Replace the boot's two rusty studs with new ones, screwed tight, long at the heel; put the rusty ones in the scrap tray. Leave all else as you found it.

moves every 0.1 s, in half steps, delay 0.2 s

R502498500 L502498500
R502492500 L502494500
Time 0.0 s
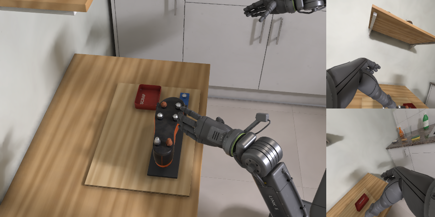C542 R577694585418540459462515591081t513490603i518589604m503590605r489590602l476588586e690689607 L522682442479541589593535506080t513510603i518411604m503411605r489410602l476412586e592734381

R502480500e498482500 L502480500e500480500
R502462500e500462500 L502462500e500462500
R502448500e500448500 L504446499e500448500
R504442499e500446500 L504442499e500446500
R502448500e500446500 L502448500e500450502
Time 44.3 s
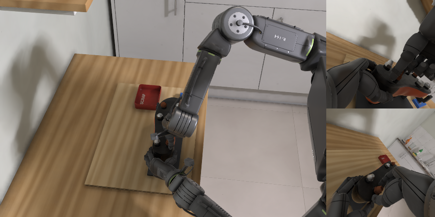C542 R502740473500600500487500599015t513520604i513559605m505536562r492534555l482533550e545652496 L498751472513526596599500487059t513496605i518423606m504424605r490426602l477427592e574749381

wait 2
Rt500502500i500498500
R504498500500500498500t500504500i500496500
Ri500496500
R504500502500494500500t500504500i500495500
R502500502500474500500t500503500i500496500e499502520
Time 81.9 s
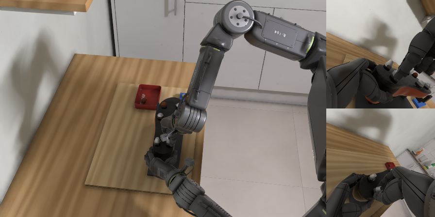C542 R502739473500600500464500593006t512526604i513552605m505538553r492535547l482535543e546651502 L498751472513526596599500487059t513495605i517423606m503424605r489425602l477427592e573749380

Rt499498500
Rt500498500i500501500
Rt500498500i500502500
R504498500t501496500i500505500m500500501r500500501l500500501
Rm500500503r500500503
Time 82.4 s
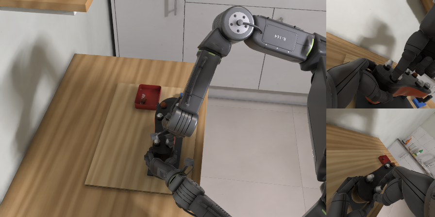C542 R502739473500600500475500597010t511523604i513555605m505538553r492534548l482534544e545652499 L498751472513526596599500487059t514495605i517423606m503424605r489426602l477427592e573749380

Rm500500505r500499503l501499504
Rt501499500m500500505r500500505
Rm500500505 Lt500469495
Rm500500502
Rm500500502r500500502l500500502
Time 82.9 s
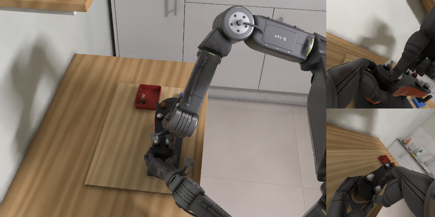C542 R502739473500600500475500597015t512520604i513559606m505537559r492534553l482533548e545652499 L498751472513526596599500487059t514495605i517423606m503424605r489426602l477427592e573749380

Rm500500502
hold
hold
R502498502500476500500
R502498502500450500500m500499501
R502498502500414500500
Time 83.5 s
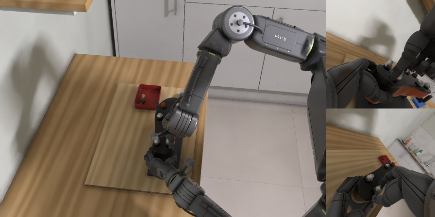C542 R502739473500600500472500596015t512520604i513559606m505537561r492534555l482533550e546652499 L498751472513526596599500487059t513495605i517423606m503424605r489426602l477427592e573749380

R502500502500388500500e515494587
R504500502498372500500e519510617
R504500500498366500500e524542645
R504498500498364500500e536564656
R502498502498362502500
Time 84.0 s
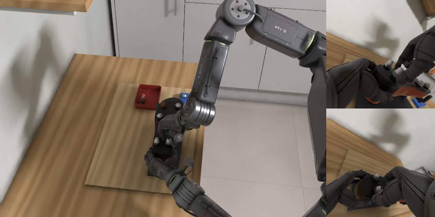C542 R502739473501600500412501547015t512520604i513559606m505536562r492534555l482533550e549651518 L498751472513526596599500487059t513495605i517423606m503424605r489426602l477427592e574749380

R502498504498362502500e549550616
R502500502498366502500e544538588
R502500502498380502500
R498498502496396502500e515506523
R496496500496410502500e509536524
